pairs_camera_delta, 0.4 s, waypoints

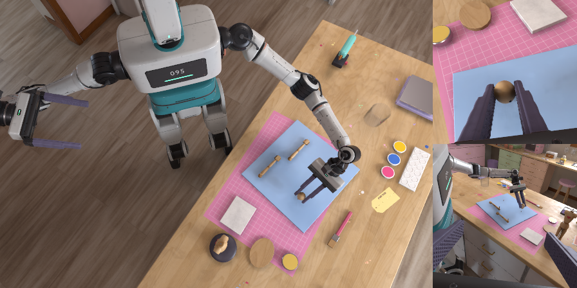R -406 -59 841, 93 12 34, 1 93 -37, 128. L 342 211 1132, -48 67 56, -62 -71 33, 30. Base. Camera 1208, -5 -38 -92

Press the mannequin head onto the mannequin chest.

R: position x=+0 y=+0 z=+0 | L: position x=-4 y=-2 z=-8 rotation rx=-0.2 ry=-0.3 rz=+0.4 grip=-10 | base forward=+0 left=+0 turn_left=+0.0
